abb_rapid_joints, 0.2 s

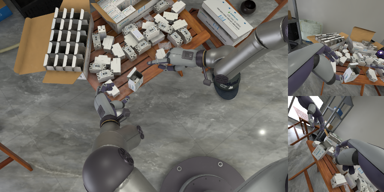R joints 8 70 103 -41 -46 -15, 624 -119 106, 34 27 -90, 69 58 43, 0, tips 36 86 104, 29 124 133, 6 28 84, -11 25 77. L joints 4 70 103 -20 -45 42, 636 102 135, 23 -72 -66, -95 -30 -1, 60, tips 16 -14 137, 26 -90 138, 5 -90 137, -11 -31 88. Camera 337 233 1029, 24 -21 -95, -60 -80 3
T_ROB_R: MoveAbsJ [8.5,70.4,103.1,-40.7,-46.3,-15.3], vmax, fine, tool0;
T_ROB_R: g_MoveTo 0.0;
T_ROB_R: Set_thumb [36.0,85.6,103.7];
T_ROB_R: Set_index [29.4,124.5,132.7];
T_ROB_R: Set_middle [5.5,27.5,83.6];
T_ROB_R: Set_ring [-10.6,24.8,77.1];
T_ROB_L: MoveAbsJ [3.6,69.7,103.2,-19.7,-45.0,41.8], vmax, fine, tool0;
T_ROB_L: g_MoveTo 59.5;
T_ROB_L: Set_thumb [16.3,-13.5,136.7];
T_ROB_L: Set_index [26.0,-89.6,137.6];
T_ROB_L: Set_middle [5.5,-89.5,137.5];
T_ROB_L: Set_ring [-10.9,-30.9,88.1];

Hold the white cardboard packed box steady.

T_ROB_R: MoveAbsJ [8.4,70.4,103.2,-40.7,-46.3,-15.2], vmax, fine, tool0;
T_ROB_R: Set_thumb [36.0,85.4,104.0];
T_ROB_R: Set_index [29.3,124.5,132.8];
T_ROB_R: Set_middle [5.5,27.5,83.5];
T_ROB_R: Set_ring [-10.6,24.8,76.9];
T_ROB_L: Set_thumb [16.2,-13.4,136.8];
T_ROB_L: Set_index [26.0,-90.1,137.4];
T_ROB_L: Set_middle [5.5,-90.0,137.5];
T_ROB_L: Set_ring [-10.9,-31.0,88.3];
